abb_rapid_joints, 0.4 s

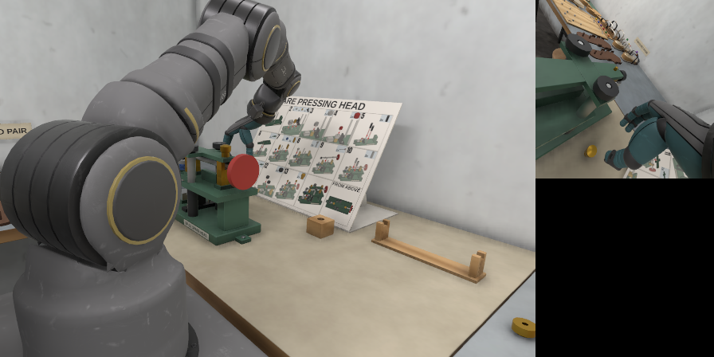R joints -21 51 22 55 20 65 -79, 468 380 940, 0 0 -100, -26 96 0, 42, tips 13 12 104, 18 67 106, 3 67 105. Torso joints 511. Base. Camera -16 -294 1117, 63 73 -25, 76 -64 3
MoveAbsJ [-21.2,51.1,21.5,55.5,20.3,64.6,-78.9], vmax, fine, tool0;
g_MoveTo 42.4;
Set_thumb [13.1,11.9,104.5];
Set_index [17.7,67.0,105.6];
Set_middle [3.3,66.7,105.0];
Set_torso [510.6];
Set_base [0.0,0.0,0.0];

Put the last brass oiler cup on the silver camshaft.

MoveAbsJ [-20.6,55.3,21.9,58.4,20.4,58.4,-82.9], vmax, fine, tool0;
g_MoveTo 42.6;
Set_middle [3.3,66.8,105.0];
Set_base [-0.1,0.1,0.0];
